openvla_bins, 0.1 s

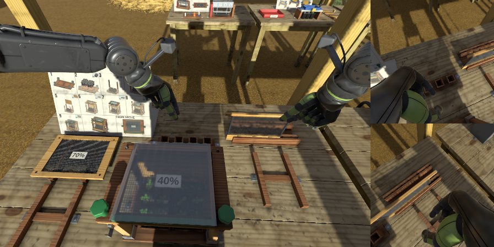R 302 -14 497, -56 49 67, 80 10 60, 15, tips 15 26 124, 15 68 125, 6 44 74, -10 40 66, -21 39 59. L -29 -31 520, 45 83 33, -9 41 -91, 12, tips 15 -27 124, 16 -65 125, 6 -43 73, -10 -40 66, -22 -39 59. Base. Head 2 48. Camera 608, 0 -67 -74

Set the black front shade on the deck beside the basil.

134 128 132 129 126 140 44 128 128 128 128 128 128 128 128 128 128 128 128 128 128 128 134 128 133 119 125 118 46 128 128 128 128 128 128 128 128 128 128 128 128 128 128 128 128 128 128 128 128
